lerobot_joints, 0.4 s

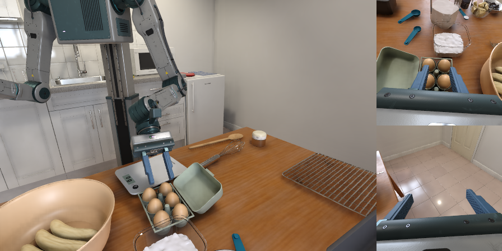R joints 13 7 101 18 -55 164, 699 -246 267, 85 18 -50, 24 -97 6, 110. L joints 1 21 93 -12 -55 48, 587 476 117, 62 43 -65, 59 -80 4, 42. Torso joints 886. Camera 1021 645 432, -91 -20 -35, -20 98 -2
{"right_j1.pos": 13.2, "right_j2.pos": 6.7, "right_j3.pos": 101.1, "right_j4.pos": 18.4, "right_j5.pos": -54.9, "right_j6.pos": 164.1, "right_grip.pos": 100, "left_j1.pos": 0.5, "left_j2.pos": 20.9, "left_j3.pos": 92.8, "left_j4.pos": -11.6, "left_j5.pos": -54.5, "left_j6.pos": 48.4, "left_grip.pos": 38, "t1.pos": 886.3}

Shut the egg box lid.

{"right_j1.pos": 13.2, "right_j2.pos": 6.8, "right_j3.pos": 100.9, "right_j4.pos": 18.5, "right_j5.pos": -54.8, "right_j6.pos": 164.2, "right_grip.pos": 100, "left_j1.pos": -13.9, "left_j2.pos": 47.7, "left_j3.pos": 94.4, "left_j4.pos": 31.3, "left_j5.pos": -38.7, "left_j6.pos": 42.6, "left_grip.pos": 0, "t1.pos": 886.3}
